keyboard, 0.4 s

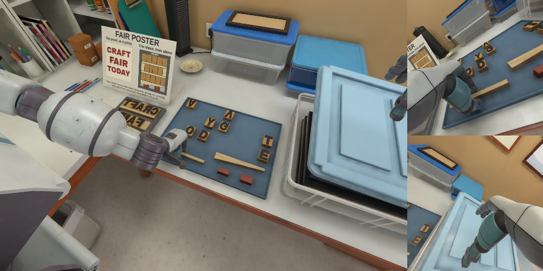R 421 266 320, 0 100 0, 50 0 87, 119, tips 21 -14 152, 30 130 154, 6 130 155. L -91 649 403, 3 99 10, -29 10 -95, 12, tips 22 -35 153, 23 -81 155, 8 -54 93. Camera 1464, 0 80 60, 100 0 0

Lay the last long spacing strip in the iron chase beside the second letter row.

L> f1 x3 thumb 1 -4 -1 index 1 6 -1
